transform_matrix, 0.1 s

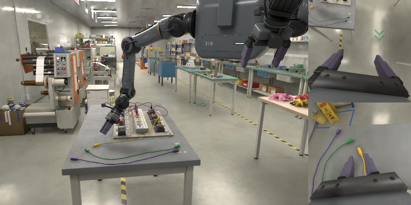R 205 -649 901, 63 -19 -75, -46 -87 -17, 33. L 307 182 1352, -41 -28 -87, -57 82 0, 94. Base. Camera 1130 310 1408, -81 -53 -24, -55 84 1
right matrix: 0.623 -0.462 0.631 0.205 -0.454 -0.871 -0.189 -0.649 0.636 -0.169 -0.753 0.901; gripper: 0.033
left matrix: -0.710 -0.573 -0.410 0.307 -0.497 0.819 -0.285 0.182 0.499 0.002 -0.867 1.352; gripper: 0.094
base: 0.000 0.000 0.000

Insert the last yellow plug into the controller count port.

right matrix: 0.622 -0.369 0.691 0.233 -0.321 -0.925 -0.205 -0.657 0.714 -0.094 -0.694 0.879
